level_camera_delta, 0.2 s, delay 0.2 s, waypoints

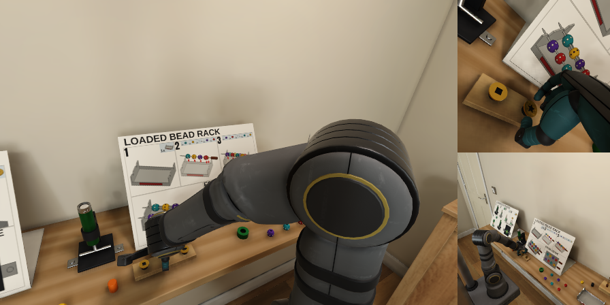R -120 496 393, 0 100 0, -21 0 98, 18, tips 14 18 90, 14 61 92, 5 37 63. Base. Camera 516, 3 44 90, 100 -7 0

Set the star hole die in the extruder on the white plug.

R500499501500499500491t501505500i501491500m500500500 B500499500
